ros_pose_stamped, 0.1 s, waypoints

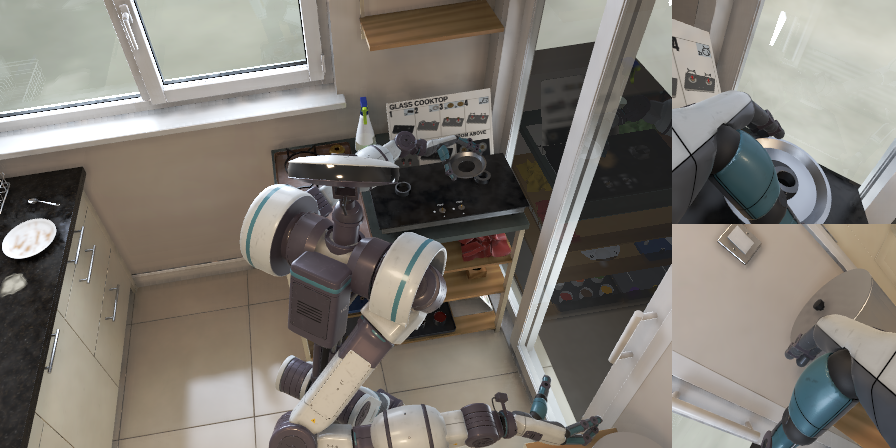R 82 -615 250, 95 -27 -17, -29 -95 -12, 119, tips 21 -14 152, 30 130 154, 6 130 155. L 885 -24 152, -10 -85 -52, -95 24 -22, 119, tips 25 22 147, 29 -123 155, 5 -137 153. Base. Camera -701 -526 1660, 54 39 -74, 51 -86 -8
right_pose: {position: {x: 0.0822, y: -0.6151, z: 0.2499}, orientation: {x: 0.751, y: -0.151, z: 0.641, w: 0.050}}
right_gripper: {position: 0.1190}
right_thumb: {thumb_x: 0.0213, thumb_y: -0.0136, thumb_z: 0.1519}
right_index: {index_x: 0.0299, index_y: 0.1296, index_z: 0.1536}
right_middle: {middle_x: 0.0058, middle_y: 0.1303, middle_z: 0.1545}
left_pose: {position: {x: 0.8854, y: -0.0241, z: 0.1523}, orientation: {x: 0.492, y: -0.718, z: 0.372, w: 0.322}}
left_gripper: {position: 0.1190}
left_thumb: {thumb_x: 0.0248, thumb_y: 0.0219, thumb_z: 0.1470}
left_index: {index_x: 0.0294, index_y: -0.1230, index_z: 0.1553}
left_middle: {middle_x: 0.0050, middle_y: -0.1369, middle_z: 0.1525}
base: {forward: 0.0000, left: 0.0000, turn_left: 0.000}

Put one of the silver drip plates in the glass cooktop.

right_pose: {position: {x: 0.0820, y: -0.6151, z: 0.2499}, orientation: {x: 0.752, y: -0.151, z: 0.640, w: 0.050}}
right_thumb: {thumb_x: 0.0213, thumb_y: -0.0134, thumb_z: 0.1520}
right_index: {index_x: 0.0300, index_y: 0.1295, index_z: 0.1536}
right_middle: {middle_x: 0.0057, middle_y: 0.1302, middle_z: 0.1545}
left_pose: {position: {x: 0.8968, y: -0.0566, z: 0.1333}, orientation: {x: 0.494, y: -0.718, z: 0.372, w: 0.321}}
left_gripper: {position: 0.1167}
left_thumb: {thumb_x: 0.0232, thumb_y: 0.0182, thumb_z: 0.1479}
left_index: {index_x: 0.0295, index_y: -0.1235, index_z: 0.1551}
left_middle: {middle_x: 0.0058, middle_y: -0.1294, middle_z: 0.1543}
base: {forward: 0.0001, left: -0.0001, turn_left: 0.000}
